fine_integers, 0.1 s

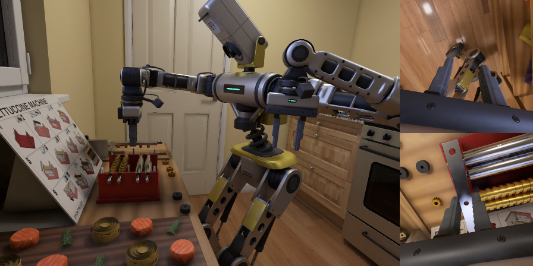R 474 -60 129, -1 0 -100, 40 92 0, 18. L 220 340 197, 0 0 -100, 64 -77 0, 40. Base. Camera 709 703 341, -53 -82 -22, -84 54 5
47381,-5993,12870,-6414,-30702,26,1782,22014,34005,19710,29506,10707,18,3956,0,0,0

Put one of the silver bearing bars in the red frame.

47462,-5647,12670,-5935,-30812,-49,27,22001,34000,19709,29499,10708,14,3956,2,2,4
